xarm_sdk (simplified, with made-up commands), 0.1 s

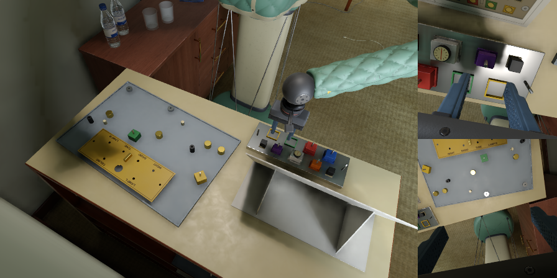R 736 -80 1365, 0 0 -100, 0 -100 0, 110. L 592 387 929, -1 0 -100, 6 -100 0, 46. Camera 1184 457 1660, -49 -30 -82, -53 85 1
right.set_servo_cartesian([736.3, -80.1, 1364.6, 179.9, 0.1, 0.0])
right.set_gripper_position(850)
left.set_servo_cartesian([591.8, 387.0, 928.9, -179.8, 0.3, 3.6])
left.set_gripper_position(353)

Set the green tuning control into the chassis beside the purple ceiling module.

right.set_servo_cartesian([736.2, -80.1, 1364.4, 179.9, 0.1, 0.0])
left.set_servo_cartesian([617.4, 336.3, 928.0, -179.9, 0.3, 3.4])
